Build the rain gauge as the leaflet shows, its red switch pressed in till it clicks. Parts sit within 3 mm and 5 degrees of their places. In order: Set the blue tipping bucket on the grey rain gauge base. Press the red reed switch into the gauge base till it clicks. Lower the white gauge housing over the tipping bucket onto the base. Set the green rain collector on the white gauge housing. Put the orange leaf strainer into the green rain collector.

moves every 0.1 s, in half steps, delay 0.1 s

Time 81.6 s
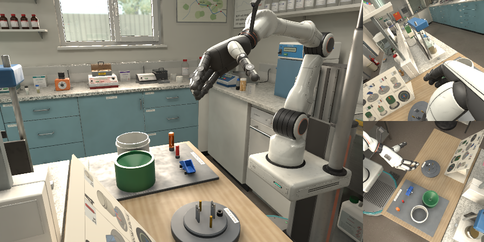C518 R529530424494556417405521521136t521485675i530648677m506649678r482650673l460647646e647511532

hold
Ri499500500m500498500
Ri497500500m500473498r500485502l500497502
Ri494500500m501437479r501441491l502469509
Ri493500499m502424446r502417458l509424494
Rm503448440r503433425l510415454
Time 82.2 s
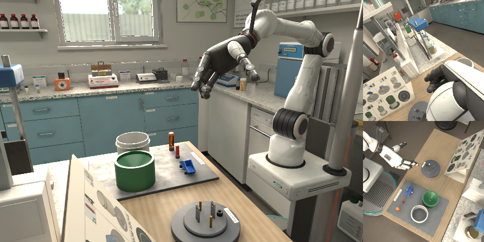C518 R529530424494556417405521521117t521484675i525648677m506597665r483604669l462624654e647511532

Rm502480459r502471437l506449436
Rm501496485l501487453
R498500501m500499491l500502483
Ri500501500r501500497l501502492
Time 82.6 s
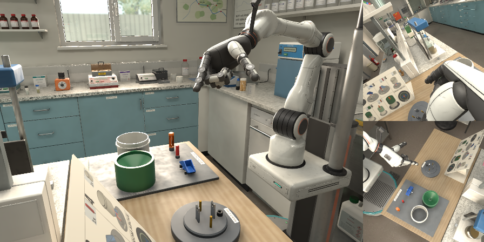C518 R529530424494556417405521521097t521484675i522643678m509562612r485557597l469554593e647511532

R497506503508498501500t500506501i500496500
R493518503521494504500t500511501i500490500
R488528504529490504500t500514501i500488500
R487532506532488505500t500513500i500489500
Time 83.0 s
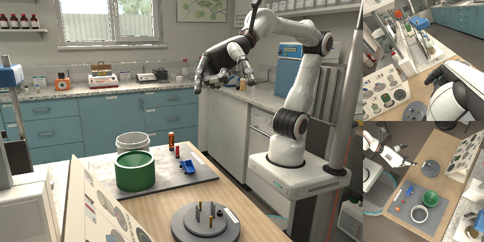C518 R528533425495564424404517521084t522493676i522635678m509562606r486557594l470556585e646510531

R487530506532488505500t500512500i500488500
R488530504533488506500t500512500i500489500
R487530503533490506500t500512500i500490500
R488530504533490506500t500510500i500495500
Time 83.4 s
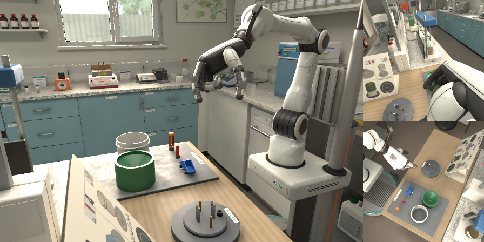C518 R525541427498581442402509515060t522510677i522620678m509562606r486557594l470556585e639507528

R488530504533488506500t500503500i500497500
R488532504535488505500
R487532503532490505500t500505500i500493500m500500498r499501498l500500498
R487532503532490505500t500502500i499500500m500500499r499500500l500500499
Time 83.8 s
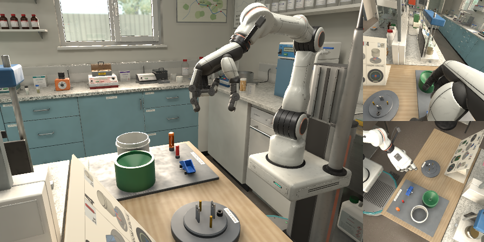C518 R522549429499594465400502508052t522515677i522616678m509562606r486557594l470556585e632505524

R488532504533488506500t500505500i500496500m500500499r500500499
R489534506533488506500t500499500i500503500m500500501r500500501l500500501
R489536506532490505500
R487536506532490505500
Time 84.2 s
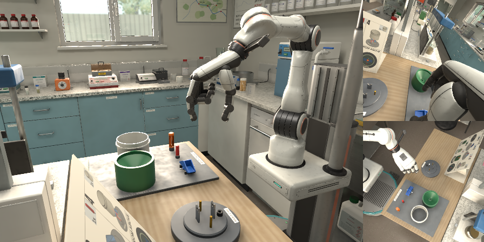C518 R520557431497599489400497499048t522519677i522613678m509562605r486557593l469556584e626504519

R487538506533488506500
R488540507533488506500
R489542509533490506500
R489540509533490506500
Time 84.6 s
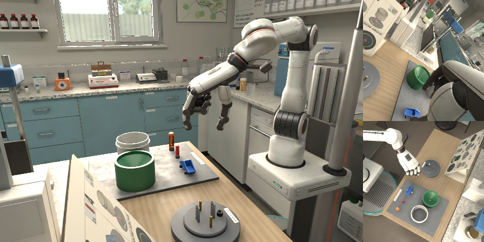C518 R516566434493599515401494490050t522518677i522615678m509562606r486557594l469556585e620503513

R488538507532488505500
R488540507534488504500
R489540506533490506500
R489538506533490506500
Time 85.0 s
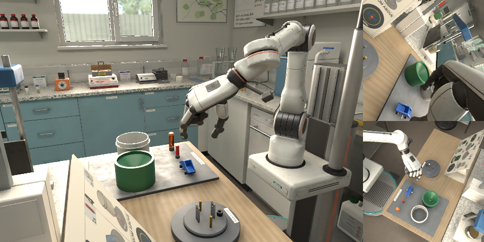C518 R513574436487591538402495480050t522518677i522615678m509562606r486557594l469556585e615503506

R491536508533490506500
R491538508533490506500
R490544510532488505500
R485548517532490505500
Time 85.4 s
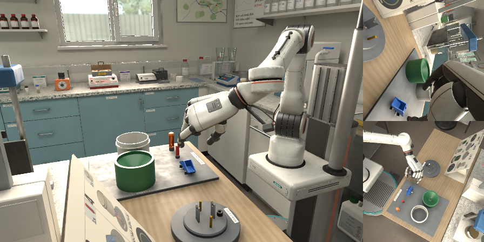C518 R511582438480578559404497471050t522518677i522615678m509562606r486557594l469556585e610504498

R486550524525492503500
R489544524514494501500
R494526521506498501500
R499510511
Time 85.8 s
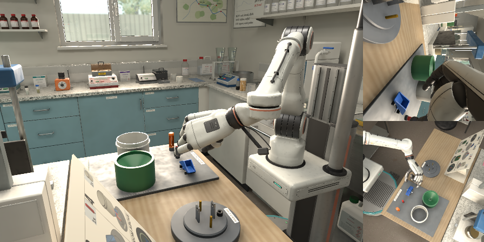C518 R508592443475567570406500466050t522518677i522615678m509562606r486557594l469556585e606505493

hold
R501498502498500501500
hold
Rt500501500
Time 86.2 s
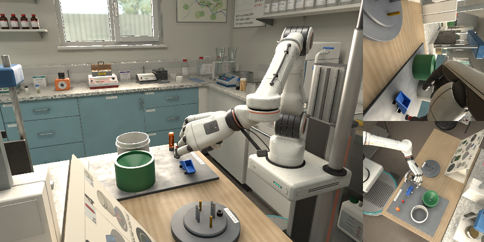C518 R507593444475567570406500466050t522518677i522615678m509562606r486557594l469556585e606505493

R498504507t500506500i500495500
R496516514
R495526519i500495500
R495528522t500504500i500495500
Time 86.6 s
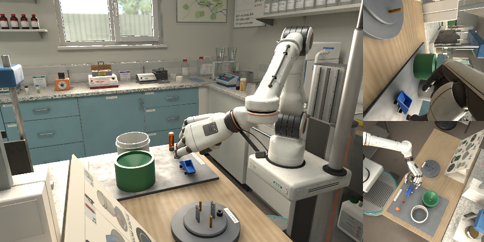C518 R507594445475567570406500466043t522522677i522611678m509562606r486557594l469556585e606506493

R494526521500502503500i500495500
R495524519t500504500i500494500
R495520517t500504500i500494500
R496514514t499505500i499494500
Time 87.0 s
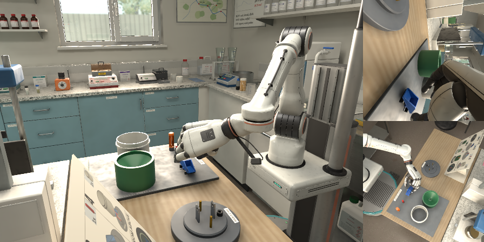C518 R505601450475567570405499467035t522527677i522605678m509562606r486557594l469556585e605506492

R498510510t499505500i499494500
R499510508t500505500i500494500
R499510511t500505500i500493500
R497510513t500504500i500493500
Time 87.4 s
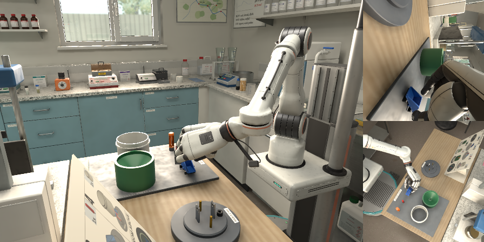C518 R505604451475566570406499467026t521533677i522598679m509562605r486557594l469556585e604506492

R499506508t500504500i500493500
Rt500505500i500493500
Rt500505500i500493500
Rt500505500i501493500
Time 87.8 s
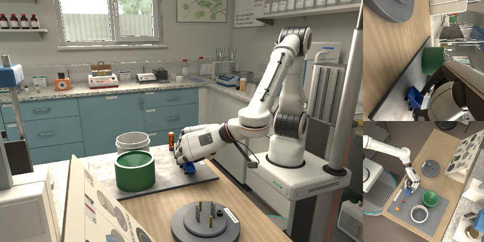C518 R504605453475566570405499467017t521537677i522590679m509562605r486557594l469556585e604506492

Rt500501500i500497499
Rt500507498i501492497m500500498r500500498l501500499
Rt501513497i502487496m500499495r500500496l501501496
Rt501517495i502485495m500499495r500500496
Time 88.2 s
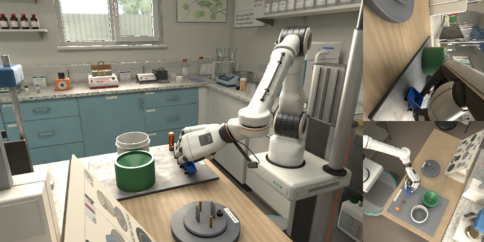C518 R504605453475567570406499467014t521539677i522586678m509562605r486557593l470556584e604506492

R500492503m500500495r500500496l501501496
R500480503t501517496i502485495m500500495r500500496l501501497
R500468503r500501496l501501497
R501462502m500500496r500501496l500501497
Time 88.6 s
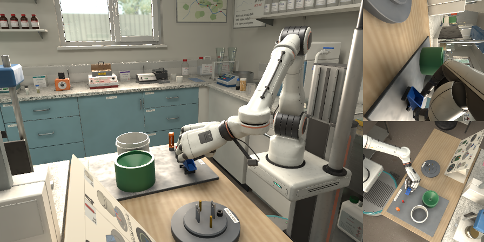C518 R504603453475566570406499467013t521540676i522585678m509562599r486557588l470557579e605506493

R501460502t502516496m500500496r500501496l500501497
R501462502
R500474503m500500496r500501496l500501497
hold
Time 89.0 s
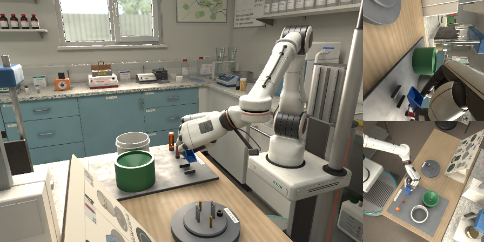C518 R504594452475567570406499467013t521540677i522585678m509562594r486558583l469559575e607505496

R500498503m500501497r499502498l500501497
hold
Rm500502498r499502499l500500499
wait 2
R503498503
hold
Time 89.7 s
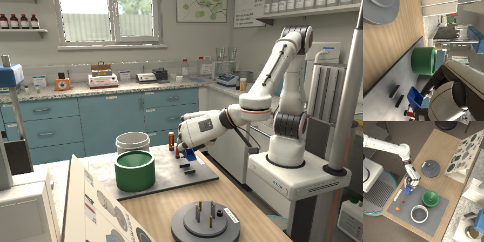C518 R504594453475567570406499467014t521540677i522585678m509565589r485561580l468560572e607505497

hold
R500498500
R501494479
R503490453499500498500
R504484425497500500500
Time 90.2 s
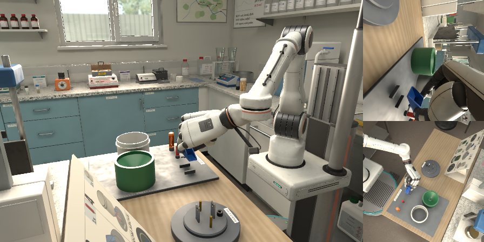C518 R504593451475567570406499467014t521540677i522585678m509565589r485561580l468560572e607505496

R504482407497502500500
R505480395496502498500
R506482397
R509484400496500498500
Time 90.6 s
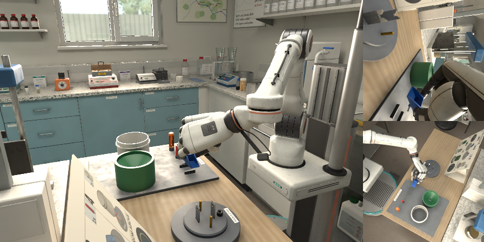C518 R505590431476568569405499468014t521540677i522585678m509565589r485561580l468560572e602509484

R512486400494500499500
R514488406
R515490411496502501500
R516490415
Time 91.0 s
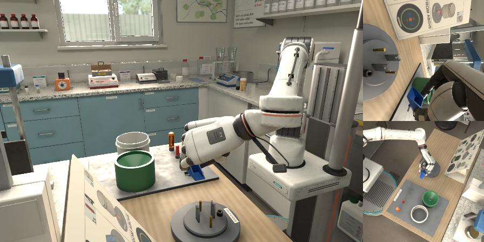C518 R507587408477570568405499469014t521540677i522585678m509565589r485561580l468560572e598516469

R517488419496500498500
R514490429
R512494436
R509510451
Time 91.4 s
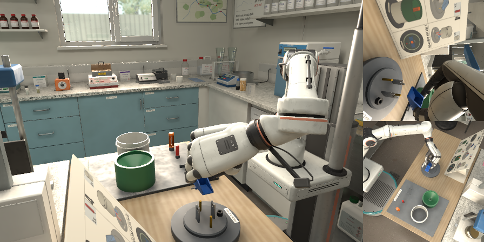C518 R511585390479572566405499470014t521540677i522585678m509565589r485561580l468560572e595525456

R506524472
R502518490
hold
hold
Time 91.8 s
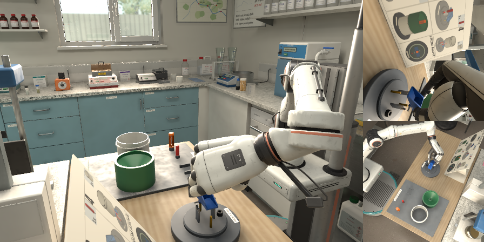C518 R512589382479572566405499470014t521540677i522585678m509565589r485561580l468560572e594532449

R501498504497500500500
hold
hold
R504502505
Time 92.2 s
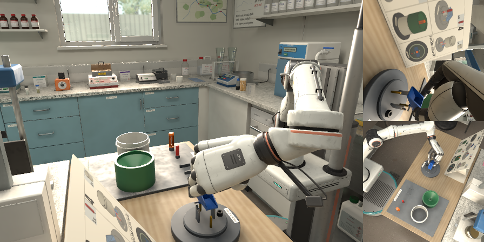C518 R512589382479572566405499470014t521540677i522585678m509565589r485561580l468560572e594531450

R505506503498500501500
R504508505
R503508503
R500508503
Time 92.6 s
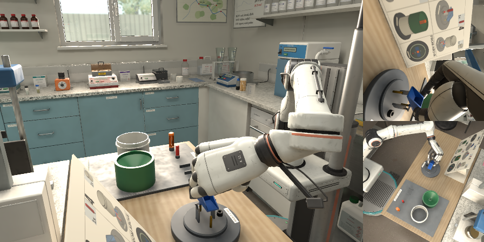C518 R512590382478573565405498470014t521540677i522585678m509565589r485561580l468560572e595531450

R501510502
R503510503
R503508503
R500508503
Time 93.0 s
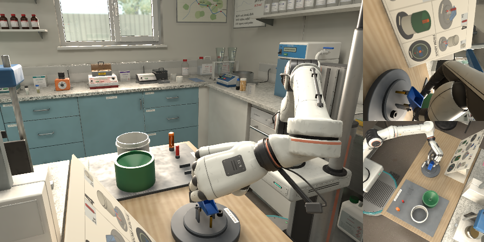C518 R512593382478573565405498470014t521540677i522585678m509565589r485561580l468560572e595531450

R500506503
hold
hold
Rt501508498i501493498
Rt501500500i500499500
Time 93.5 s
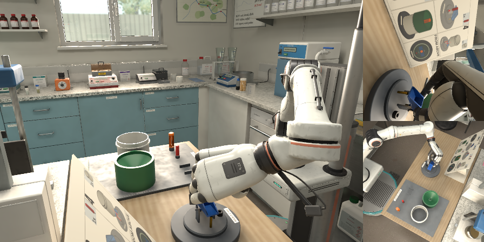C518 R512594382478573565405498470014t521540677i522585678m509565589r485561580l468560572e594531450

Rt500499500i500501500
Rt500499500i500501500
Rt501498500i500502500
Rt501498500i500503500
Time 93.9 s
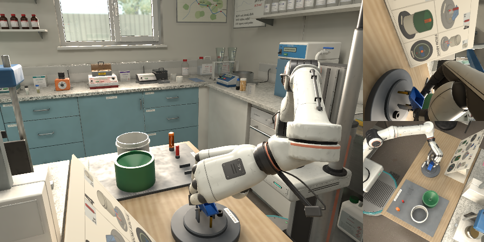C518 R512595382478573565405498470017t520537677i522587678m509565589r485561580l468560572e594531450

Rt500492500i499512500m500497504r500499502l501498504
Rt500492500i499513500m500499505r500497509
Rt500495500m500499510r500499507l501497508
Rt501500500m500501507r500499504l500499505
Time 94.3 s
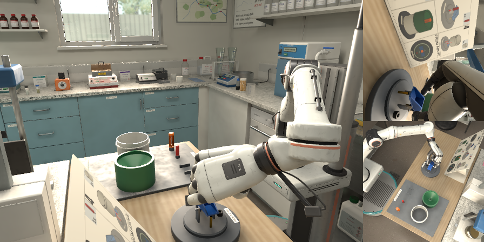C518 R512595382478573565405498470028t521531677i521598678m509562593r486559583l469558575e594531450

Rm500500504r500500503l500500504
Rt500502500m500500503r500500503l501500502
R503484500t500501500r500500503l501500502
R505462496m499500503r500500503l501500502
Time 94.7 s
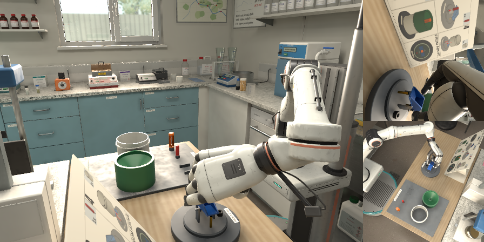C518 R512595382478573565405498470030t521531677i521602679m509563600r486558589l469557581e594531450

R505442496496502501500m499500503l500500502
R503432503493506503500m500500503r500499502
R501440520488512507500m500500503l501499501
R499464537480520511500m500500502r500499501l501499501
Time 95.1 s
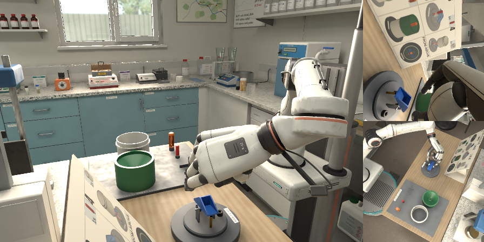C518 R513584381478574563404496472030t521531677i521602679m509562603r486558593l469556584e595530451

R498482548477524513500
R498490551477522513500
R498492551477522516500
R497494557477524516500
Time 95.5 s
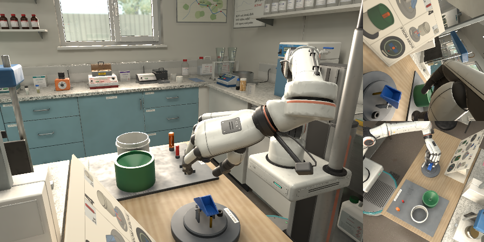C518 R512579391480583552402482491029t521531677i521602679m509562605r486557594l470555584e597522459

R497496557477524513500
R497496557477522513500
R498496558477522513500
R499496562479524515500
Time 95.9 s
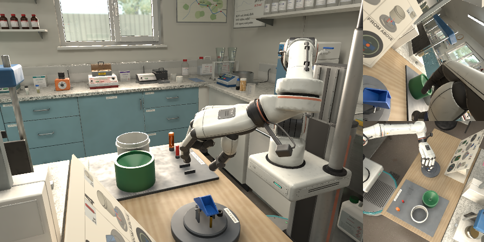C518 R512579402478589539405471513029t521531677i521602679m509562605r486557594l470555584e600515469

R498496564479524515500
R498498564477524513500
R499498562479524512500
R498500564479524515500
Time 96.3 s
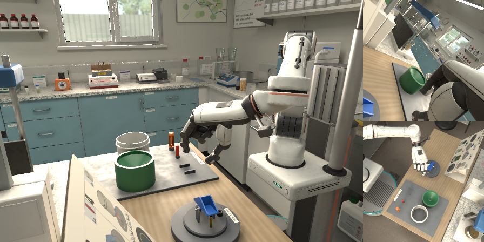C518 R511579415474593527413466535029t521531677i521602679m509562605r486557594l470555584e603510480

R496500565479522515500
R499500568479522515500
R499502568479524515500
R499504568479524515500
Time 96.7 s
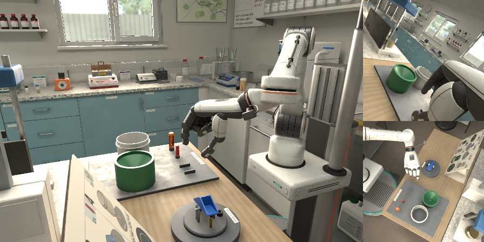C518 R510580429467593515425464556029t521531677i521602679m509562605r486557594l470555584e607506491

R499506568479522515500
R499506568477522513500
R498506571476524515500
R498508571477524516500
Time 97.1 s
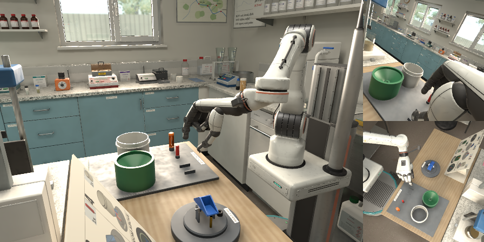C518 R509581441459591506438467571029t521531677i521602679m509562605r486557594l470555584e612504500

R501510571477524516500
R500510570479522515500
R499510568479522515500
R500510567476522515500
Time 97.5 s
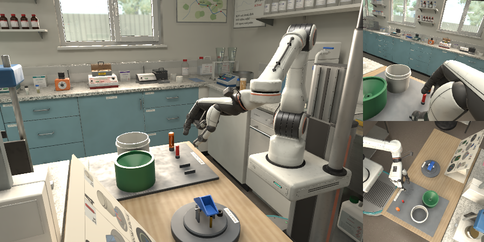C518 R508583458447585497457477587029t521531677i521602679m509562605r486557594l470555584e617503510

R501510568476522515500
R501512568479522515500
R498520564479522515500
R491528562477522513500
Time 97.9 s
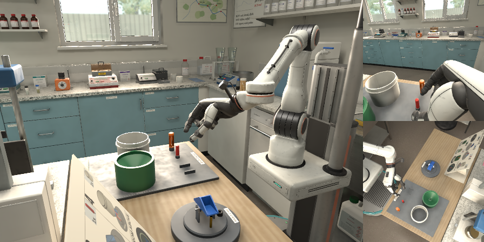C518 R508586472436577491474490596029t521531677i521602679m509562605r486557594l470555584e624503517

R483534549480518511500
R479538528489512506500
R482528509497506503500
R491512502
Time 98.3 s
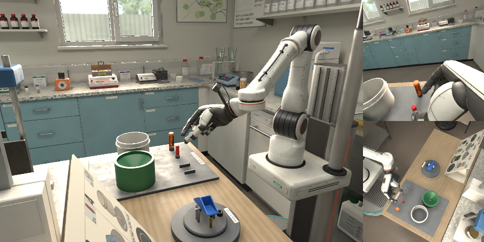C518 R504593480430571489485501599029t521531677i521602679m509562605r486557594l470555584e625503517

hold
hold
hold
hold
R493512498t500503500i500495500
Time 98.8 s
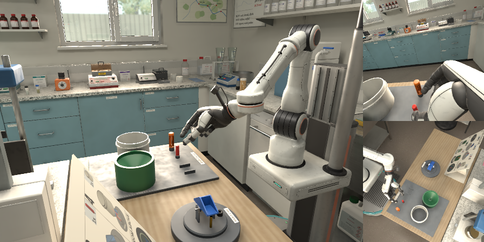C518 R503594480430571490486500599029t521531677i521602679m509562605r486557594l470555584e623503516

R486524496t500505500i500493500
R483526495t500505500i500493499
R485522497t500504500i500493499
R489518499t500504500i500494500
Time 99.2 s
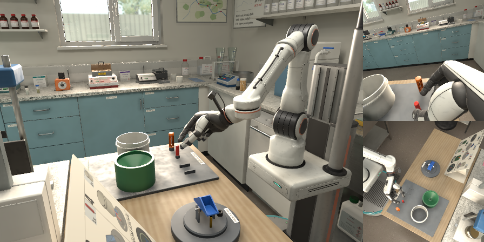C518 R500598479430571490486500599021t522536677i522595678m509562605r486557594l470555584e620503512

R492514499t500504500
R493510501499500498500t500504500i500495500
R492510499t500505500i501494500
R493510498t500505500i501494500
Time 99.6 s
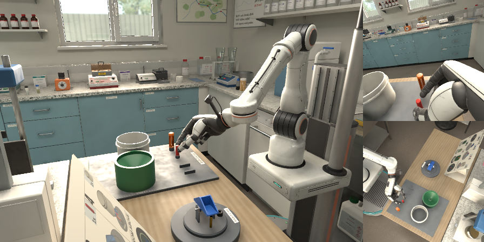C518 R498601479430571490486501599014t522540677i522590678m509562605r486557594l470555584e616503509

R494510499t499505500i500494500
R497506503t500505500i500494500
Rt500505500i500494500
Rt500505500i501494500
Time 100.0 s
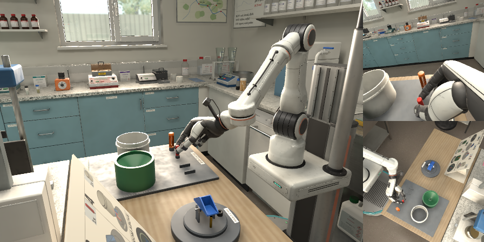C518 R497604479430571490486501599003t521547677i523581679m509562605r486557594l470555584e614503508

Rt500501499i501497499
Rt501515495i503484494m500500498r500500498l500500498
R500498500t503530488i505470486m500499495r500500496l501500496
R500486500t504540483i507462481r500500496l501501496
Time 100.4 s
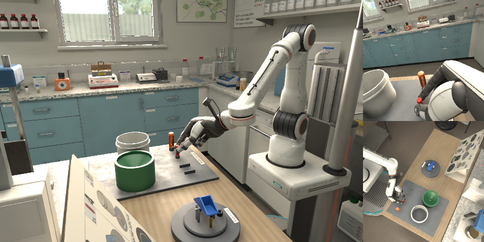C518 R497604479430571490486501599000t521549676i524578678m509562604r486557592l469555583e615503508

R501474502t505539483i506462480m500500495r500500496l501501496
R500466503m500500495r500500496l501501496
R500462503m500500496r500501496
R500462500m500500496r500501496l500501497
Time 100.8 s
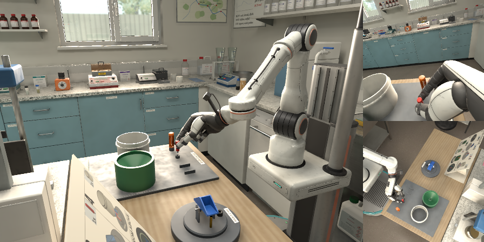C518 R497598479430571490486501599000t520550676i524578678m509562597r486557587l470557578e617503510

R500466500m500500496r500501496l500501497
R500480500m500500496r500501496l500501497
Rt507538484m500501496l500501497
Rr499502498l500501498
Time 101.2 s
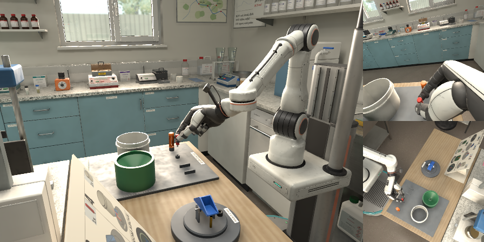C518 R497592479431571490486501599000t520550676i524578678m509562592r486558582l469558574e620503512

Rm500502498r499502498l500501499
R502498499
R505498481498498501500m500501499r500502499
R508498460498496501500
